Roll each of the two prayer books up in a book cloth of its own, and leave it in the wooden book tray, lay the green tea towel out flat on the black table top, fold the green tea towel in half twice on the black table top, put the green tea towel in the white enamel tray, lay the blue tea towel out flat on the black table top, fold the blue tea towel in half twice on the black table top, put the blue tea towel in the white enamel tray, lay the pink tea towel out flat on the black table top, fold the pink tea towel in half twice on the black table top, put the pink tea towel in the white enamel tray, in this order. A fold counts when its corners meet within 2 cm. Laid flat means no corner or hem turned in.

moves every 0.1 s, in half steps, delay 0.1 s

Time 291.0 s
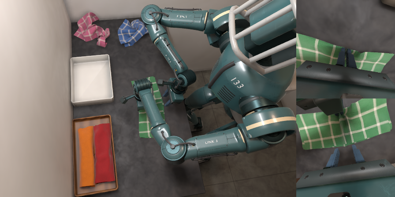C565 R536754363472596496486500599040e516685429 L507765360500600501485499599007e535697290

hold
hold
L500504500
L500502500498500498500
hold
L502500498
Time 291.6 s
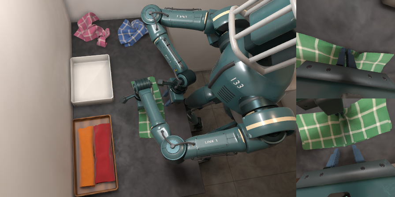C565 R536755363472596496486500599040e516685429 L507765360501600499485501599006e535697291

hold
L500496498500500500495
L498492500
L496488501
L496484501502500498500
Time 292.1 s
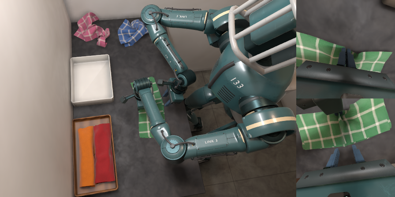C565 R536754363472596496486500599040e516685429 L507764359501600499485501599004e534696291

L496480499501500496500
L494478499501500494500
L494476499
L494474499499500494500
L494474499499500494500
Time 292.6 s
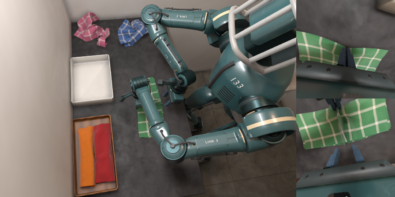C565 R536754363472596496486500599040e516685429 L506758359504600500485501599004e534694291

L494474501501500494500
L494474499501500494500
L494474497501500494500
L494474499501500496500
L494476499501500496500
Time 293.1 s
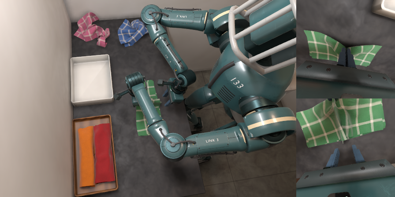C565 R536755363472596496486500599040e516685429 L504750359510599501485501599004e533690291

L494480499501500496500
L494484499499500496500
L496486499499500496500
L498490500
hold
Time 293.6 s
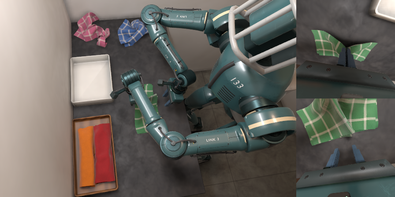C565 R536755363472596496486500599040e516685429 L503746359514599501485501599004e532688292

L500498500
hold
hold
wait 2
R497498505498500500504
R493494511498498500510
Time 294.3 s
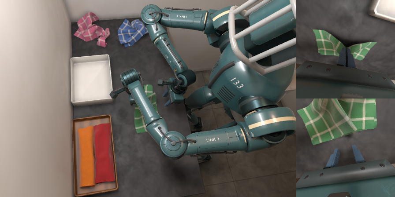C565 R536754364472596495486501599041e516685430 L503746359514599501485501599004e532688292

R492492515496498501500
R490490515496498501507
R488490518496500499500
R488490516494500499500
R488492514
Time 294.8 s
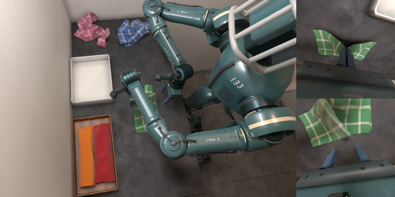C565 R533752368472595490485505599057e518683439 L503746359514599501485501599004e532688292

R485496510496498501500
R482500504496498499500
R480502501496500499503
R475502497
R475502497498500500500
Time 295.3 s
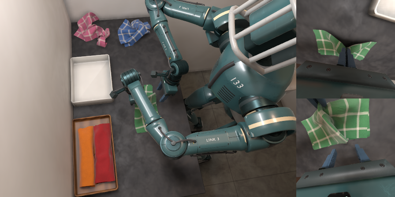C565 R528751369472595487484508598060e520682445 L503746359514599501485501599004e532688292

R475502497498500500500
R478504499498500500500
R482504498498500500500
R488502498498500500497
hold
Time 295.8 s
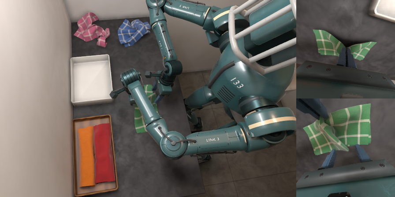C565 R522752368472595486484510598057e521682447 L503746359514599501485501599004e532688292

R499498496500500500493
R501496494502500500500
R501496494502500500491
R503496492504500501500
R503494490504500501489
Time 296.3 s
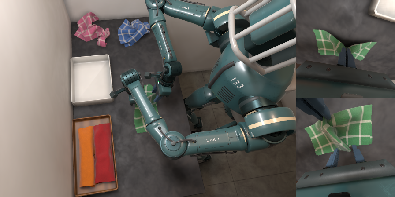C565 R523751367472595487484508598041e520681444 L503746359514599501485501599004e532688292

R503494490504500499500
R503494490504500499489e491490479
R503494490
R503494490504502501490
R503494492
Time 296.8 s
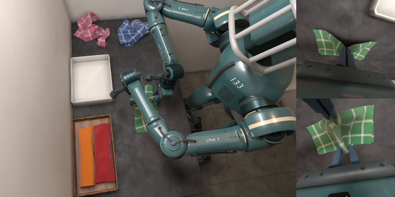C565 R524749364472595491484504599012e518680438 L503746359514599501485501599004e532688292

R503496492502500500497
R501498494502500500500
R501498496
hold
hold
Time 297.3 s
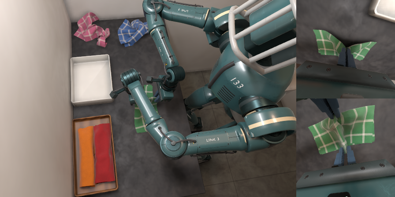C565 R524749362472596492485503599011e517679436 L503746359514599501485501599004e532688292

hold
R500496500
R500494502
R503492504
R503490504
R502490502
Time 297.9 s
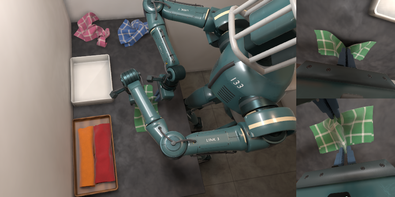C565 R524747363472596492485504599011e517678437 L503746359514599501485501599004e532688292

R502494502
hold
hold
R500500500500500500495
R500500500500500500495
R500500500500500500495
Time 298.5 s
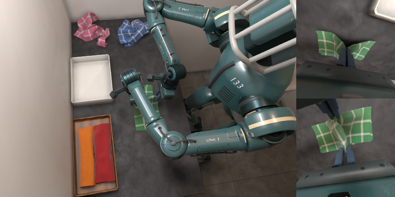C565 R525746363472596492485503599003e517678437 L503746359514599501485501599004e532688292

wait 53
R500502500
R500504500
R500508500
R500508500
R500510500
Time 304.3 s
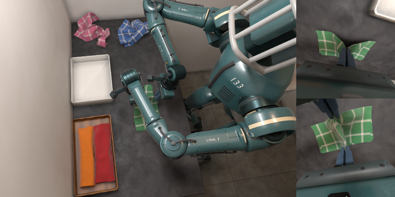C565 R525748363472596492485503599003e517679437 L503746359514599501485501599004e532688292

R500510500
R502510500
R502508500
R500508500
R500506500
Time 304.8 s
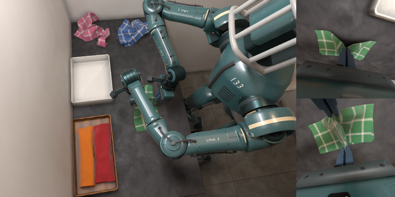C565 R525750363471596492485503599003e517680436 L503746359514599501485501599004e532688292

hold
hold
R500500500500500500509 L498502500
R500500500500500500519 L498504500
R500498500 L500506500502500500500
R500496500500500500508 L500508500
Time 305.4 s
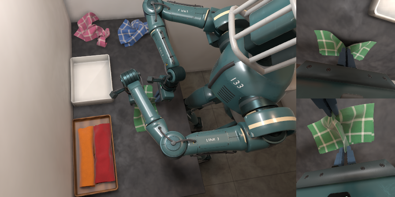C565 R525750363471596492485503599019e517681436 L503746359514599501485501599004e533689292

R502488500 L500508500
R504480501502500498500 L500506500500500500510
R504472501 L502502500500500500506
R506470501e498474502 L502500500500500500517
R506474503500500498500 L500500500
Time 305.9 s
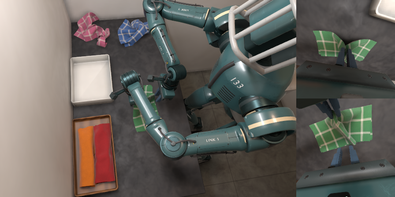C565 R526745364472596493485503599023e517677437 L503748359514599502485500599011e533689292

R505480503 L500500500500500500510
R501490506500500498500 L500492500
R497498510499500496500 L498484500
R494502517501500496500 L496474499
R493504521501500494497 L495468497
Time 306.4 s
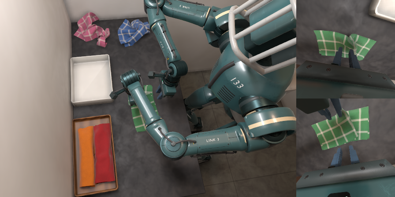C565 R526742365475596493485504599023e518675440 L502745358514599502485500599021e532688292

R489506526501500494500 L497470494
R488508530501500494497 L499478494
R486510532499500492500 L503490490
R486510532499500492497 L506500483
R486508532501500492500 L512506472502500502500
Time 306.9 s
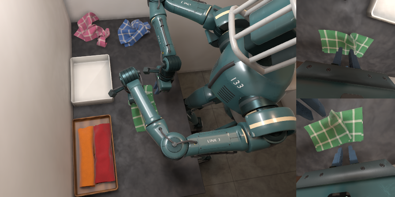C565 R523744373481598493485504599016e523676450 L502740356514599502485500599021e532685289

R486508532501500492500 L517506465503500504497
R486510528501500492500 L521508459503500504500
R487512524501500494496 L524510456501500504500
R489512520501500494500 L526512454501500504500
R490512516499500494500 L528514454503500506496
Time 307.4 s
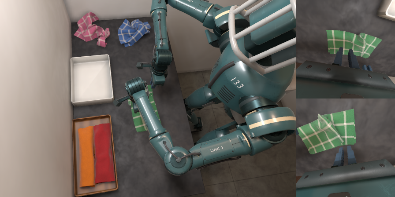C565 R519747381488599494485505599012e527677458 L508742346510599504485498599018e536687275

R491514509499500492500 L529514458503500506500
R493516505501500492497 L525514464503500504500
R490520503501500494500 L523514477501500504500
R492524503501498494500 L520516485501500504496
R492526503499500494500 L519518493501500504500
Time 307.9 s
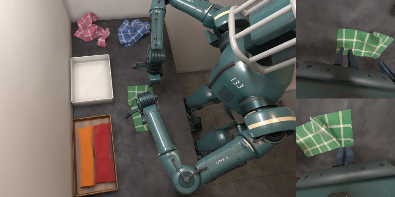C565 R517751383495600494485506599008e527679458 L515746337505600506485495599011e542689264

R492526503499500494500e497506494 L518520500501500504500
R492524503499500494500 L519524503
R494520501499500494492 L519528504500500502500
R496516501 L519530503501500504500
R498510500 L519530504501500504497
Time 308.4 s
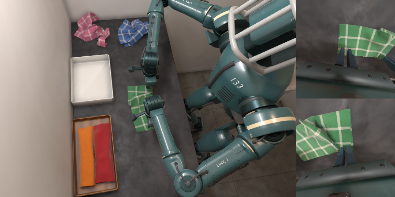C565 R515758383501600493485507599000e527681457 L520752337502600506485494599010e544693262

R500506500 L517530504
L515526504500500502490
L512520502501500504500
L508516501
L504508499
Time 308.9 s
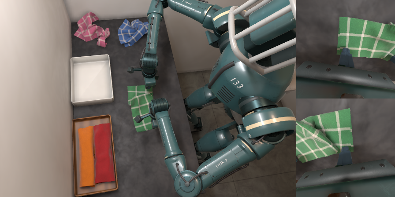C565 R515759383501600493485507599000e527682457 L524759338499600507485493599000e545697262

hold
L500500500
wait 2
R498504500502500498500 L500506502
R496510501 L503510504498500500500
R496514499504500499500 L505514503496500499500
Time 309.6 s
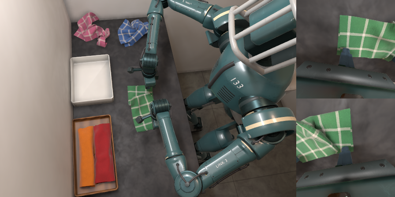C565 R514759383501600494485506599000e527682457 L525761338499600507485493599000e545698262

R496516499504500501500 L505516505496500499500
R496514501504500501500 L505516505
R496510501 L503512504498498500500
R498506498
L500502500
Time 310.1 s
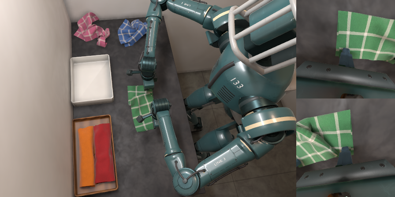C565 R513763383501600497485503599000e525683454 L526764339500600504484496599000e544699265

R500500500
hold
hold
R500502500 L500502500
R500504500 L500504500
R500504500 L500504500
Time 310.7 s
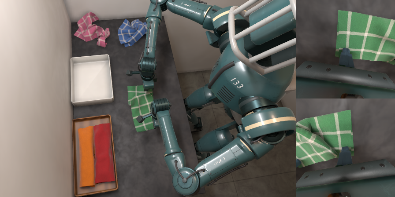C565 R513763383501600497485504599000e525684454 L526765339499600504484496599000e544700265

R500504500 L500504500
R500506500 L500506500
L500506500
R501506504 L499506496
R499506508 L501506492
R500504512 L500506488
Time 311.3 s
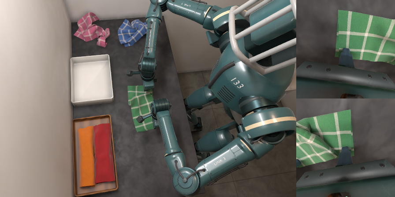C565 R513764383501600496485504599000e526684455 L526765339499600504484496599000e545700264

R502504512 L500504488
R502506512 L500504486
R500506514 L500506486
R500504514502500498500 L500506488
R502504512 L500504488
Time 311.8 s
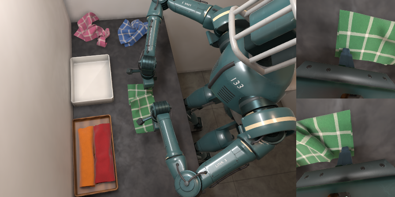C565 R513764386501600496485504599000e527684457 L526765336499600504484496599000e546699262

R502506512 L500504486
R500504514 L500506486
R500504514 L500506488
R500506512 L502504488
R502506512 L502504486
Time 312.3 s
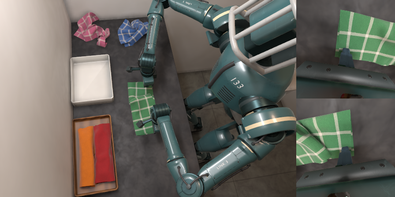C565 R513764389501600497485503599000e529683459 L526765333499600504485496599000e547699259

R502504512 L500506486
R500506514 L500506488
R500506514 L500504488
R502506512 L500504488
R502506512 L500506488
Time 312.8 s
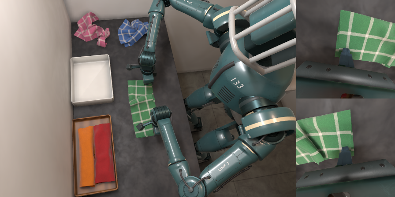C565 R513764392501600497485503599000e530683462 L526765330499600504484496599000e549698257

R502504514 L500506488
R502506514 L500504488
R502506512 L500504488
R502504512 L500506486
R500506514 L500506486
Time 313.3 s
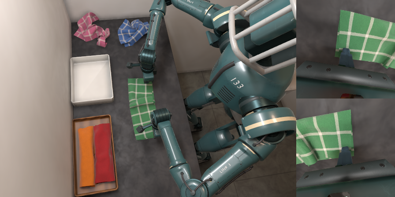C565 R513764395501600497485503599000e532683464 L526765327499600504484496599000e550698255

R500506512 L500504488
R502504512 L500504488
R502506512 L500506488
R502506512 L500506488
R500506514 L500504488
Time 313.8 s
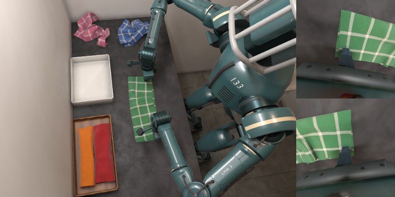C565 R513764397501600497485503599000e534683466 L526765325499600504484496599000e552698253

R500506514 L500504486
R502504512 L500506488
R502504512 L500506488
R502506514 L502506486
hold
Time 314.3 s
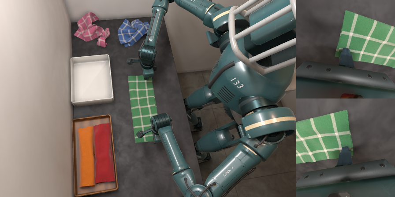C565 R513764400501600497485503599000e536682468 L526765322499600504484496599000e554697251

L501506494
R501506504
hold
R501504504 L501504496
R501500504 L499500496
R501494504500500500500 L499494496498502498500
R502488502500500502500 L500488498
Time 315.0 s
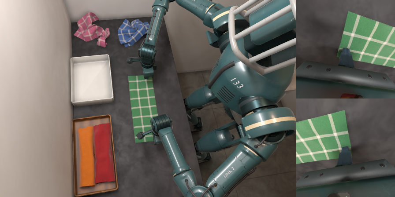C565 R513763401501600497485503599000e536682469 L526764321500600503485497599000e554697250

R502482498 L498482502498500500500
R500482498500502502500 L498482502
R500486500498502502510 L498484502498500500510
R503490495499500504507 L495488505498500500507
R505490489501500504508 L491490509500500500507
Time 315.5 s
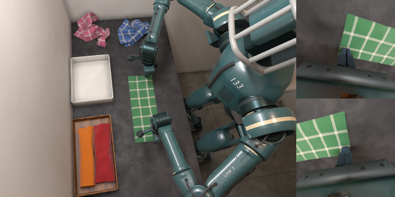C565 R514759400498600496485503599005e537681470 L525760322500600502485498599005e552695251

R505492481501500504500 L486490514
R509492475499500506504 L481490521498500498504
R512494470499500508500 L478492527
R513494466501500508504 L474492532498500500505
R513494460501500508500 L471490536
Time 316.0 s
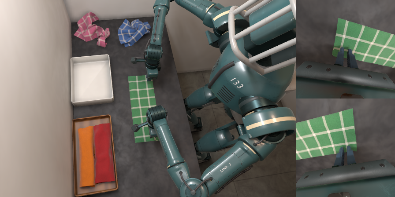C565 R517757392491600497485502599014e534681466 L519757329500600501485499599017e547694258

R514494456499500508504e471496468 L469490541500500500506
R516494455499500510500e471500462 L467492541
R516494455501500510504e470506458 L467494541498500500505
R516496453501500508500e470508456 L468494543
R512496456499500508503e474508455 L469496543498500500504
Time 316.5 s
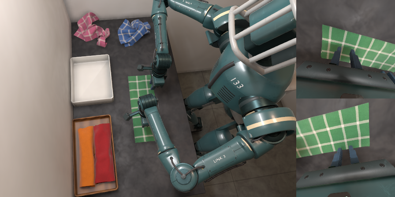C565 R521755380483599497486500599025e526682455 L510755340501600499485501599032e540694270

R512498458499500508500e476508457 L471496538
R513498462499500508503 L473496536500500500503
R510498466499500508500 L478496531
R508500471499500506500 L482498529
R507502477501500504500 L483502525
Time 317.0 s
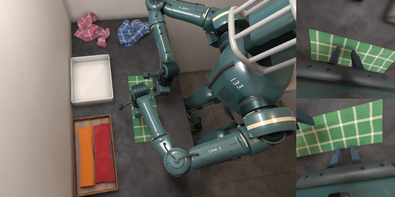C565 R524755371476597497486500599028e520684444 L503755349501600499485501599035e536693281

R505502479499500504504 L487504522500500502505
R503504479499500506500 L489508520
R503506481 L489510520500502500500
R504508483499502504500 L489512520
R504508483499502504503 L491512519500502500503
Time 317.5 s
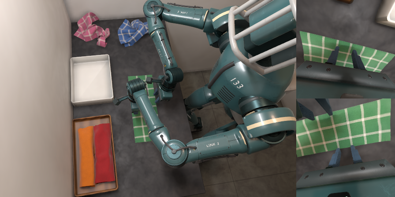C565 R525756366472596496486500599032e518687438 L500757354501600499486501599040e534694288

R502508486499500504500 L492512517
R500508488 L492512513
R503506492500502502500 L493510511
R503504494500502502500 L495508509
R501502496
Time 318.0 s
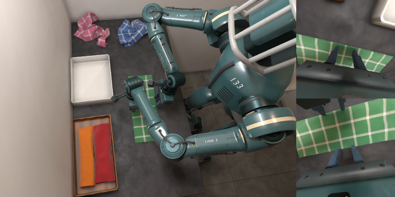C565 R525758363470595496487500599035e517689434 L498760358500600499487501599043e534695292

hold
hold
R500502498 L500506498
R498504498 L502510500
R497504496 L502516500
R497502496500498500500 L502516500502502500500
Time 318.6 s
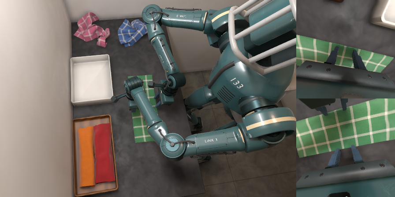C565 R525758362470595496487500599035e517689433 L499761358500600499487501599043e534696293

R497502496e497492496 L502514500
R497502496 L500512500
hold
L500502500
R500500500
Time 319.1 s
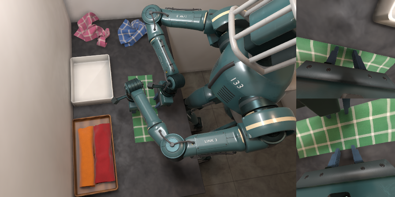C565 R525759362470595496486500599035e517688432 L499764358500600500488500599043e535698293

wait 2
L500504500
L500506500
L500508500
L500508500
L500510500
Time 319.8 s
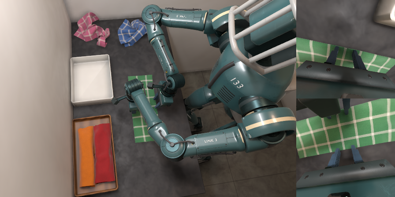C565 R525759362470595496486500599035e517689432 L499765358500600500487500599043e535698293

hold
hold
L500510498500500500496
L500508498
hold
hold
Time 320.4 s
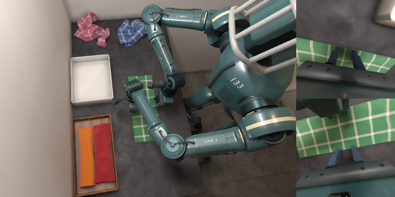C565 R525759362470595496486500599035e517689432 L499765358500600500488500599039e535698293

L500506500498500500494
hold
hold
L502508498
L502508498500498500494
hold
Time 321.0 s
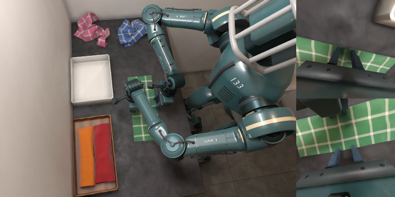C565 R525759362470595496486500599035e517689432 L499765358500600500487500599028e535698293

L500508498500500500500
hold
L500508500500500500495
hold
hold
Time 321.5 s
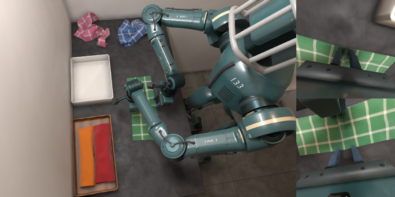C565 R525759362470595496486500599035e517689432 L499765358500600500487500599024e535698293

hold
L500508498500500500494
hold
hold
hold
L502508500498500500494
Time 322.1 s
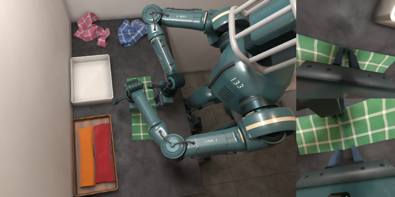C565 R525759362470595496486500599035e517689432 L499765358500600500487500599015e535698293

hold
hold
hold
L500508498500500500493
L502508498500500500493
L502508498
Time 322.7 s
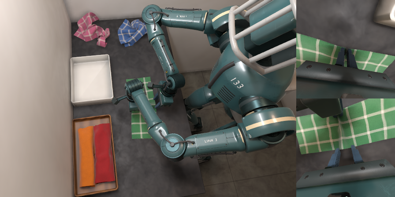C565 R525759362470595496486500599035e517689432 L499765358500600500487500599005e535698293

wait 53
L502508498500500498500
hold
hold
L500506498
hold
L502504500
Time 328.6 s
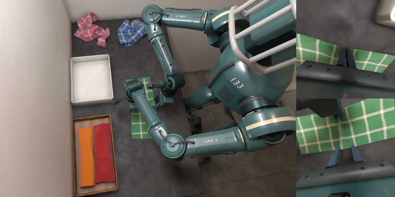C565 R525759362470595496486500599035e517689432 L499765358500600500487500599005e535698293

hold
L500502498
L500498498500500498500
L500494500
L500488500500500498500
L500484500500500498500
L500482500501500496500
